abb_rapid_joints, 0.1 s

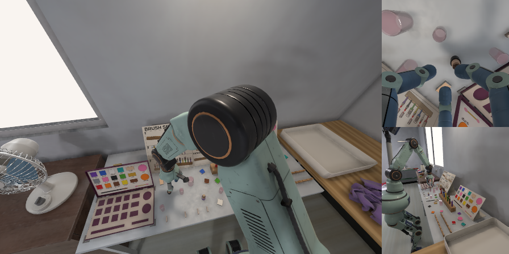R joints -31 27 113 -9 33 -72, 367 229 81, 0 -1 -100, -34 94 -1, 29, tips 0 -22 146, 19 11 147, -19 11 147. Torso joints 255. Base. Camera 56 194 730, 73 -15 -67, -20 -98 0
MoveAbsJ [-30.7,27.1,113.0,-9.4,33.1,-71.5], vmax, fine, tool0;
g_MoveTo 28.6;
Set_thumb [0.0,-22.2,146.5];
Set_index [19.4,11.3,146.8];
Set_middle [-19.4,10.9,146.6];
Set_torso [255.0];
Set_base [0.0,0.0,0.0];

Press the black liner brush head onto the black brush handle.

MoveAbsJ [-33.0,30.7,111.7,-10.0,30.7,-73.0], vmax, fine, tool0;
g_MoveTo 28.8;
Set_thumb [0.0,-22.1,146.5];
Set_index [19.2,11.7,147.0];
Set_middle [-19.7,11.0,146.7];
